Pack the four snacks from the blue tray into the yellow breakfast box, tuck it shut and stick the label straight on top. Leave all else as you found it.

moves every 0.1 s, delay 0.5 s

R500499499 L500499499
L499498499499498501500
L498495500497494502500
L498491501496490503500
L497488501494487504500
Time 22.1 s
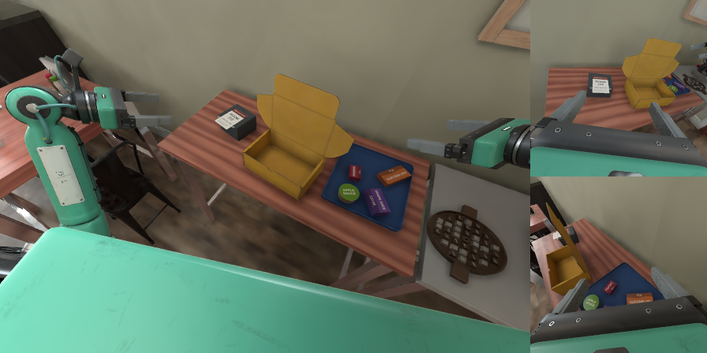C554 R590577337464553577589496545110e659579223 L438578361580537547554491416110e393636284

L497487501493485505500
L497487501492484505500
L497486501492484505500
L496486501493484505500e470467513
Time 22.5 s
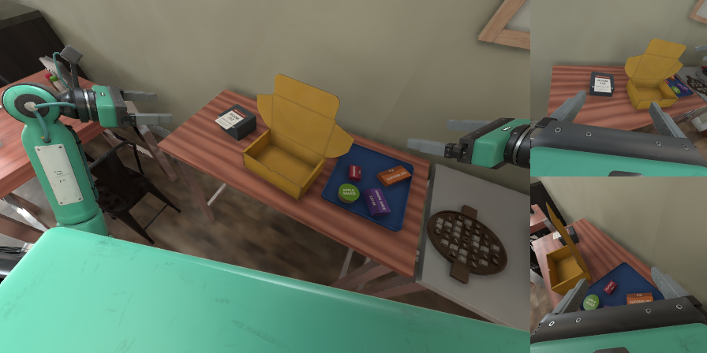C554 R590577337464553577589496545110e659579223 L437577361576540550559490420110e392635284

L496488500494486505500e469466509
L497490499495489504500e474469506
L498493499497493502500e483479503
Le492491501
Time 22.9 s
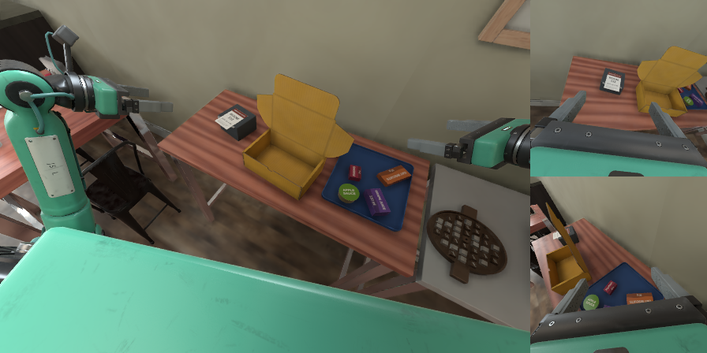C554 R590577337464553577589496545110e659579223 L436572362561551561576487436110e385628289

hold
hold
hold
hold
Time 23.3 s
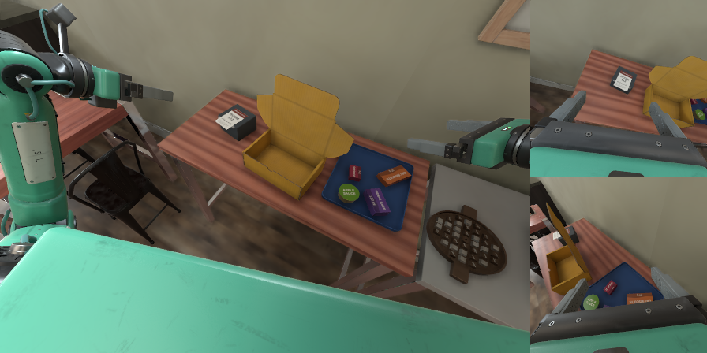C554 R590577337464553577589496545110e659579223 L435568362545561566587487453110e373614294

hold
L500499499
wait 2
Le497497498
Le488490493
Le479482487
L499499498e475477484
L500498498e477477486
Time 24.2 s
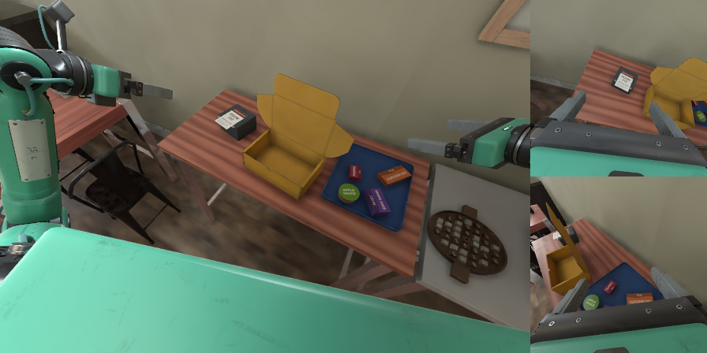C554 R590576337464553577589496545110e660579223 L435567362544561566588487454110e371612294

Le486485491
hold
hold
hold
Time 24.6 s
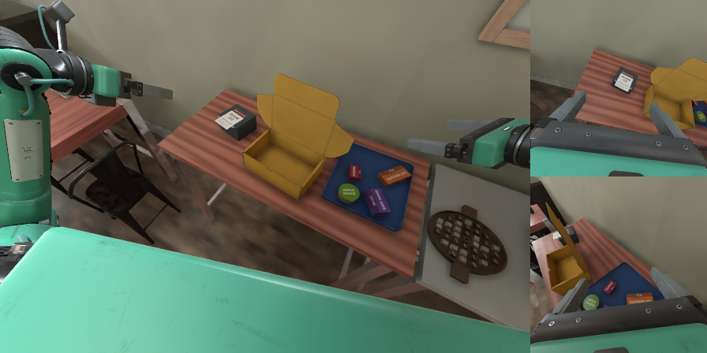C554 R590577337464553577589496545110e659579223 L435567362544561566588487454110e366608291

B500503498
B500511490
B501523479
L497500500 B502535468
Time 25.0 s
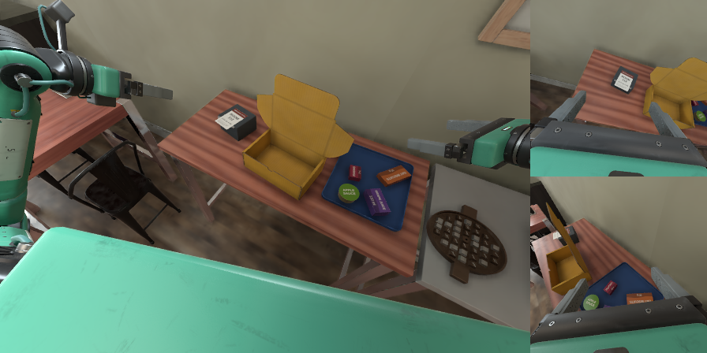C554 R590577337464553577589496545110e660579223 L435567362544561566588487454110e360601287

B503545459
B504554452
B505560446
B506564442
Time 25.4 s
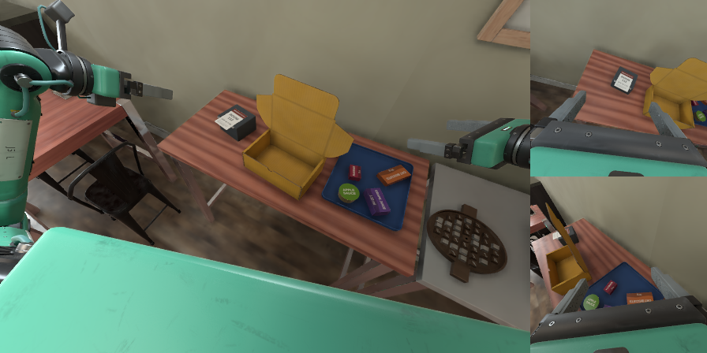C554 R590577337464553577589496545110e659579223 L435567362544561566588487454110e359601287

B506565440
B505565441
B505561444
B504555449
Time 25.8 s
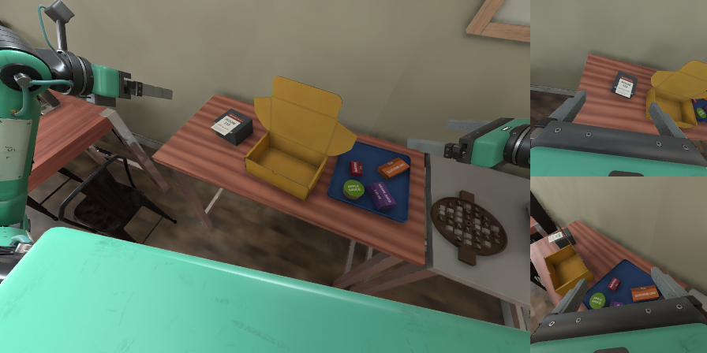C554 R590577337464553577589496545110e659579224 L435567362544561566588487454110e360601287

B504548456
B503539465
B502528475
B500515486
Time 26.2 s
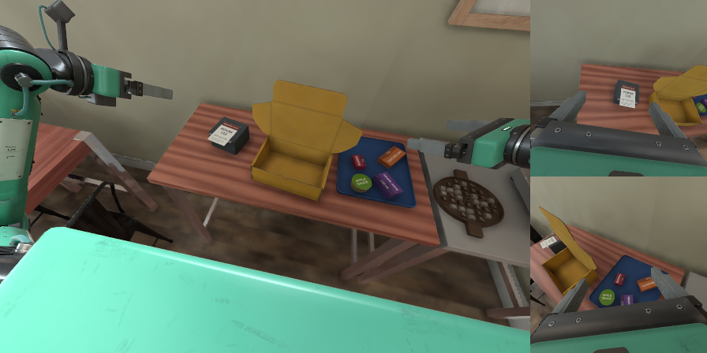C554 R590577337464553577589496545110e660579223 L435567362544561566588487454110e360601287

hold
hold
hold
hold
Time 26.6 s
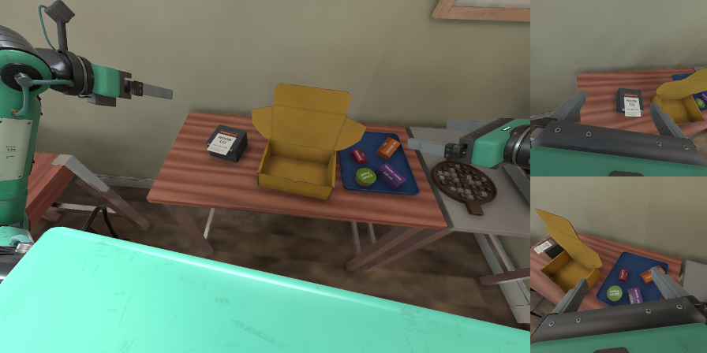C554 R590576337464553577589496545110e660579223 L435568362544561566588487454110e361601287

hold
hold
hold
R501506502497500498460
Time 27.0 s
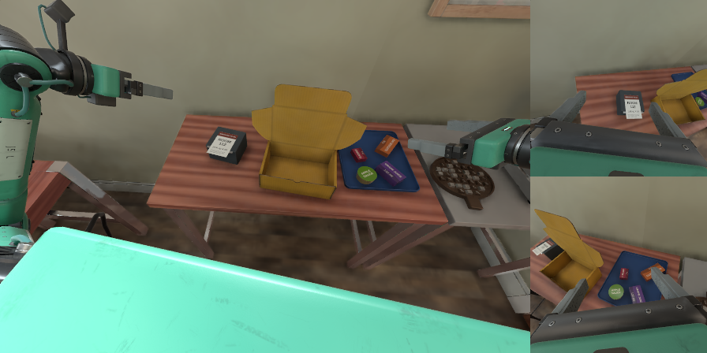C554 R590577337464553577589496545110e660579223 L435567362544561566588487454110e360601287

R503515504493499496460
R504523508489498495460
R505528509486498494475
R506530510484498493500
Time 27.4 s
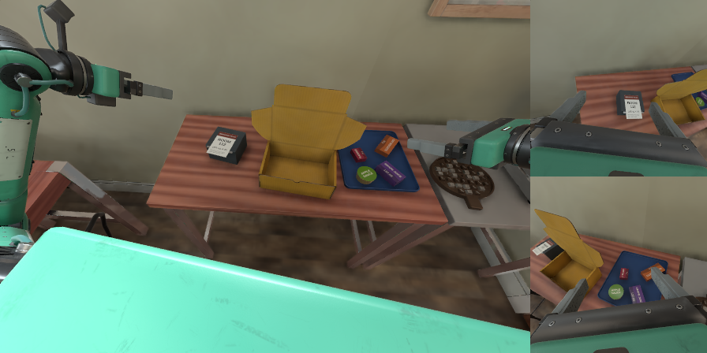C554 R590577337464553577589496545110e660579223 L435567362544561566588487454110e360601287

R506531510484498492500
R506530510484498492500
R506530509485499492500
R507530509485499492500
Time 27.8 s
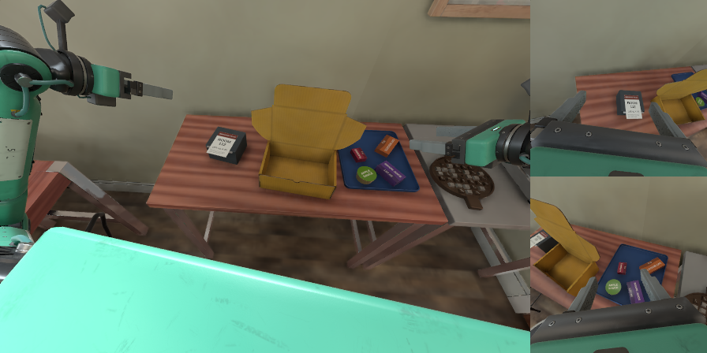C554 R591583340466561571589496546067e659583229 L435567362544561566588487454110e360601287

R507528509485498493500
R506523508487498494500
R504517505491499495500
R502508502496500497500
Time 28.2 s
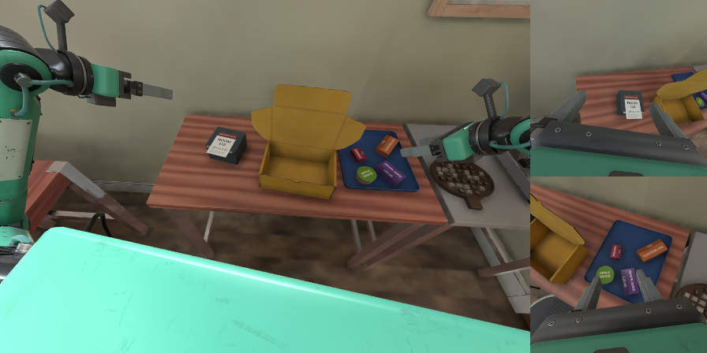C554 R594596344471580553587498550060e655588242 L435567362544561566588487454110e360601287

hold
hold
hold
hold
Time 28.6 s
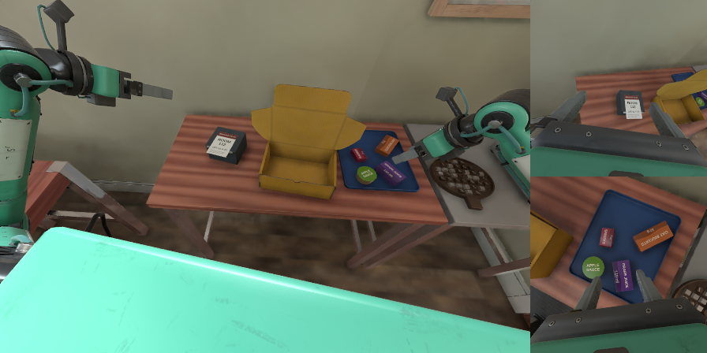C554 R597608348479592534585500552060e651591254 L435567362544561566588487454110e360601286

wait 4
R500509499500500500497
R500520499500501500500
R500527499
R500529499
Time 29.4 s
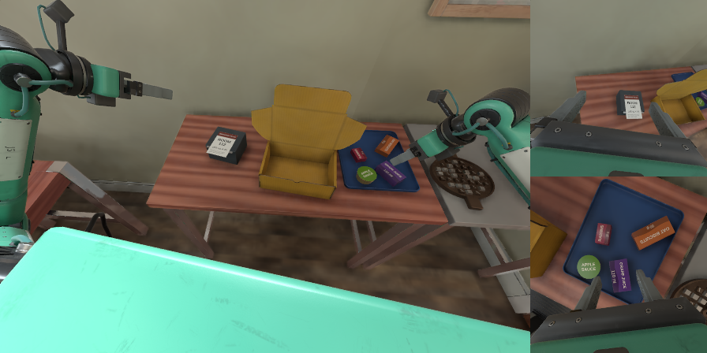C554 R597611349481593531585500552060e650592256 L435567362544561566588487454110e360601286

R499526498
R499520499
R500510499
hold
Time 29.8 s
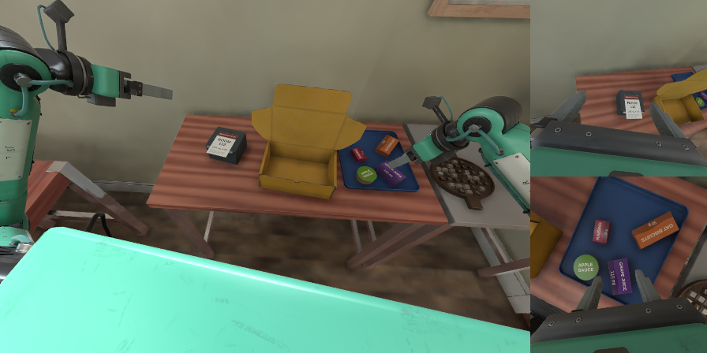C554 R597617349482593531586500552057e650593255 L435567362544561566588487454110e360601286

hold
hold
R500506499
R500512500
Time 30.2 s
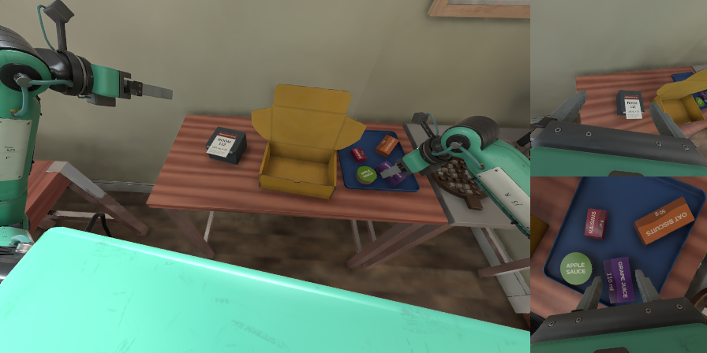C554 R597627349482593531586500551057e649596252 L435567362544561566588487454110e360601286

R500510500
hold
hold
R500499499500500500495
hold
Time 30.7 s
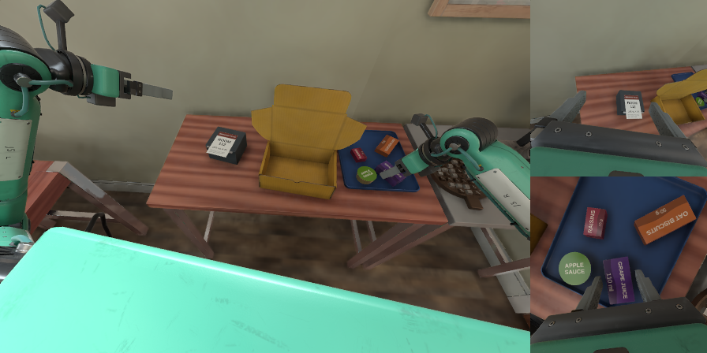C554 R597628349482593531586500551057e649597252 L435567362544561566588487454110e360601286

R500499499500500500495
hold
R500499499500500500495
hold
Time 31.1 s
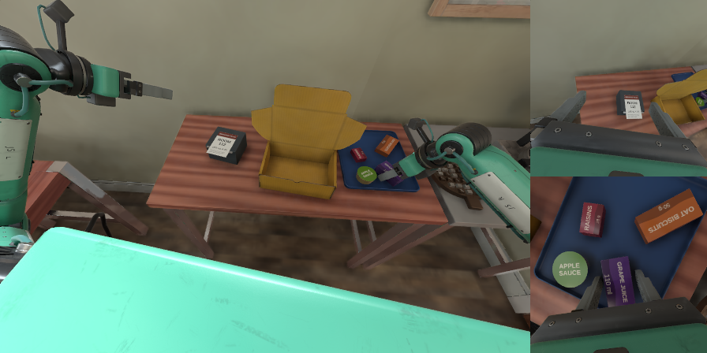C554 R597631349482593531586500551057e649598251 L435567362544561566588487454110e360601286

R500499499500500500495
hold
R500497499
R500487499
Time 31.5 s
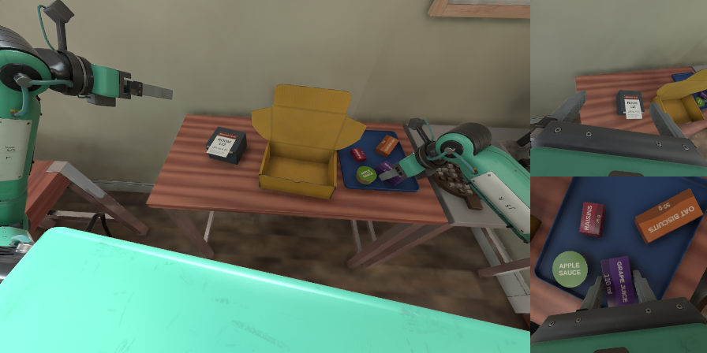C554 R597631349482593531586500551043e649598251 L435567362544561566588487454110e360601286

R498475499500501500495
R489467497500505500500
R477466493500509500500
R466473489500514500500
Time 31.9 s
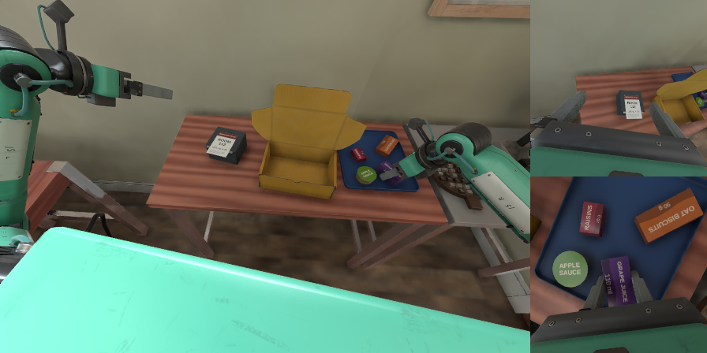C554 R597630349482593531586500552042e649598251 L435567362544561566588487454110e360601286

R459482487500517500500
R455487486500518500500
R455488486500518500500
R455488487500519500500e480499538
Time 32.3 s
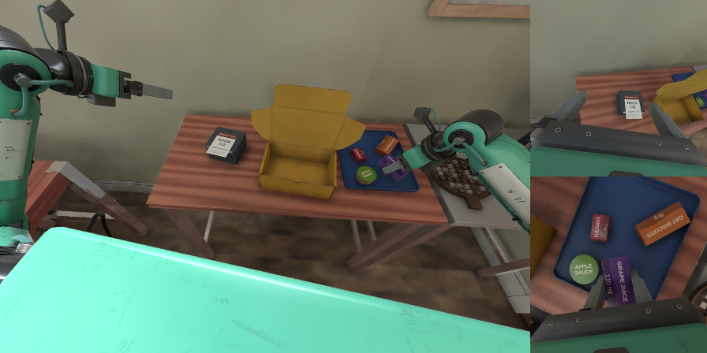C554 R594620348483593531588500547041e649596254 L435567362544561566588487454110e360601286

R455488487500519500500e484484541
R456488490500519500500e483474545
R457490494500518500500e479471547
R458493503500518500500e474468549
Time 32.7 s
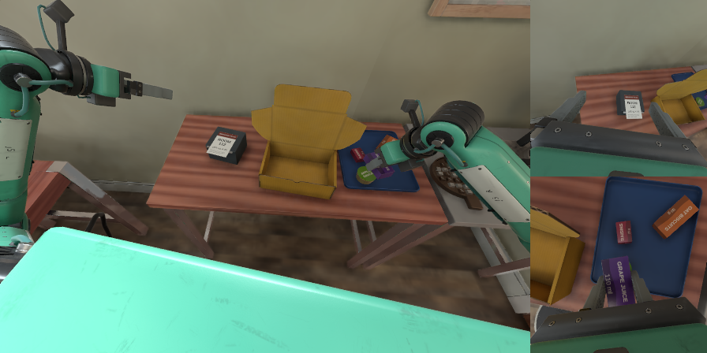C554 R576613343491593535597500524042e644598264 L435567362544561566588487454110e360601286

R461495510500518500500e471467546
R468496514500516500500e473472537
R477497513501512500500e478478526
R488499508e488488513
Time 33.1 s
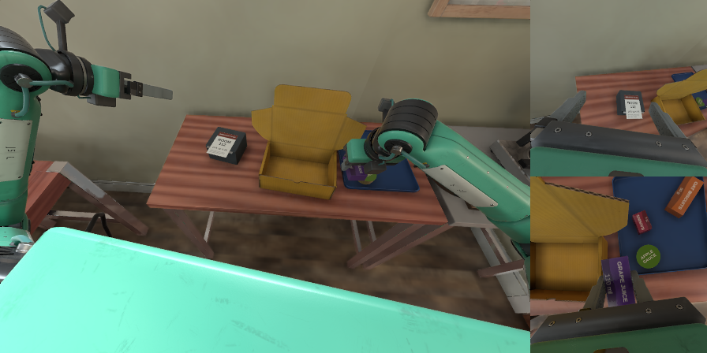C554 R557608338501593536600500496041e636594281 L435568362544561566588487454110e360601286

R497499502500502501500e498496503
hold
hold
R499509500e501497500
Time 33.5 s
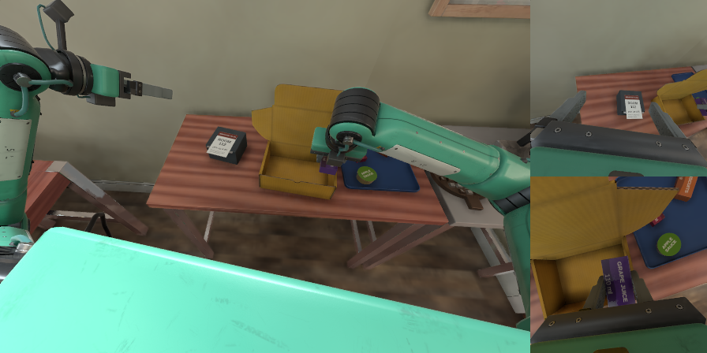C554 R542606342510593534596499472041e624580300 L435567362544561566588487454110e360601286

R498519501e502495500
R499529501e503504497
R499535500e501514495
R500537499
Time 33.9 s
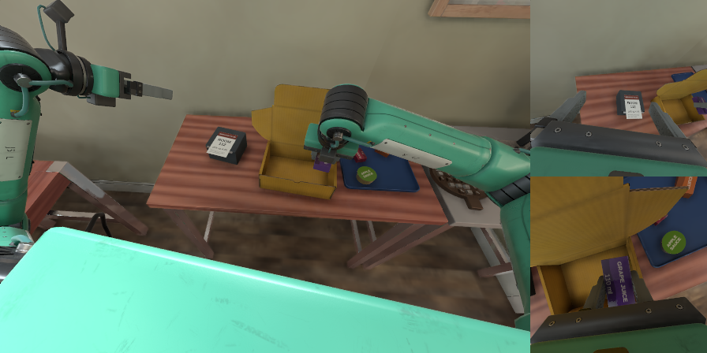C554 R540606344511593534595500469041e621577303 L435567362544561566588487454110e360601286

R501534499
R501526499
R500517498
R500507499
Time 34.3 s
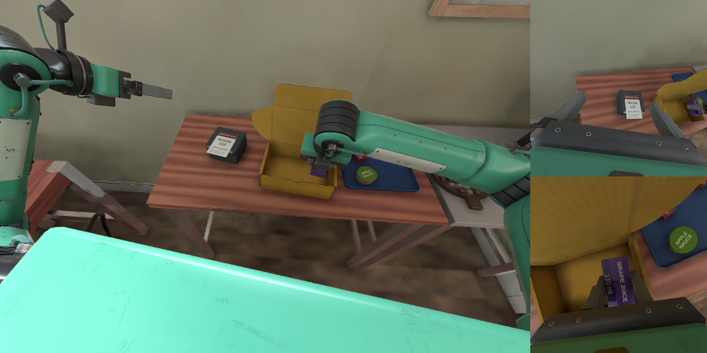C554 R539616345511594534595500469041e622576303 L435567362544561566588487454110e360601286

hold
R501500499
hold
R501500499500500500510
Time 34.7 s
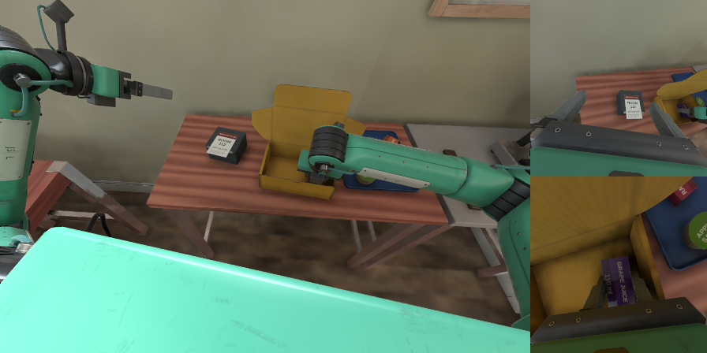C554 R539629345511593534595500469041e622584300 L435567362544561566588487454110e360601286

R501500499500500500508
R500498500
R501488500
R501474499
R500461499
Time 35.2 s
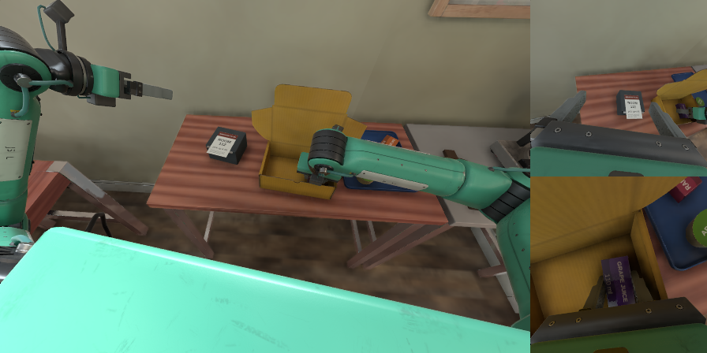C554 R539631345511593534595500469044e622585300 L435568362544561566588487454110e360601286

R502454498e501473508
R514457494501502499500e511461502
R528466489501504499500e525465489
R540481485501505500500
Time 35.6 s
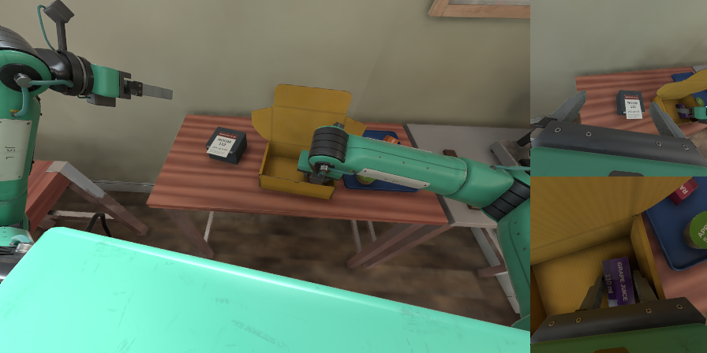C554 R539627345511593534595500469050e622584300 L435568362544561566588487454110e360601286

R548493483500505500500
R551499482501506499500
R551500482501506499500
R552501487501507499500
